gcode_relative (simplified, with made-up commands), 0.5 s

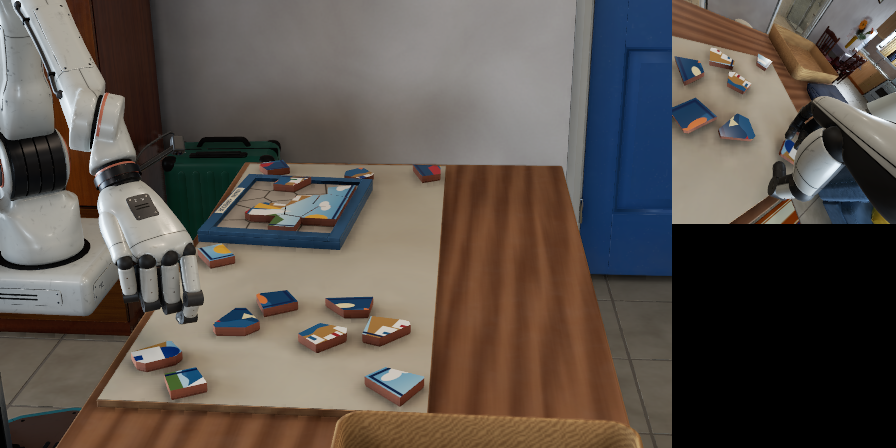R 437 -403 60, 0 2 -100, 67 -75 -1, 30, tips 23 30 157, 23 102 158, 9 62 105, -14 57 94, -30 56 84. Base. Camera 846 -1635 697, -13 92 -37, 99 12 -3

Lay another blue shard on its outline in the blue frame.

G91 G1 X-9.5 Y-44.5 Z-17.2 A-0.4 B0.4 C-5.7 S30.4
